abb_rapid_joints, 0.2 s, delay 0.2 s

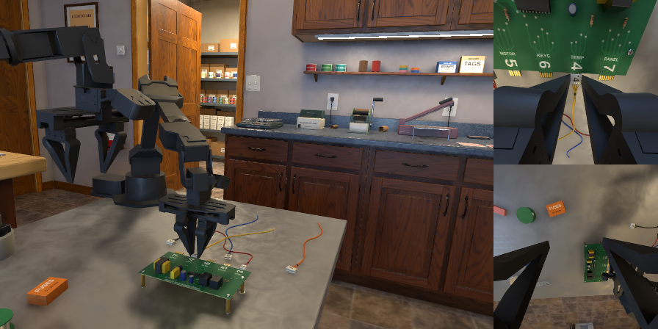R joints 62 34 42 5 103 66, 283 -12 211, -7 4 -100, 6 100 4, 66. L joints 46 37 71 -3 75 132, 419 114 38, 0 6 -100, -100 8 0, 14. Camera 685 -440 339, -29 94 -20, 95 30 4
T_ROB_R: MoveAbsJ [62.2,34.0,42.4,4.8,103.4,66.4], vmax, fine, tool0;
T_ROB_R: g_MoveTo 66.0;
T_ROB_L: MoveAbsJ [45.8,37.0,70.5,-2.7,75.0,131.7], vmax, fine, tool0;
T_ROB_L: g_MoveTo 13.7;

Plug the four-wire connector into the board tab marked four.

T_ROB_L: MoveAbsJ [45.7,37.0,70.5,-2.5,75.2,131.6], vmax, fine, tool0;
T_ROB_L: g_MoveTo 27.1;
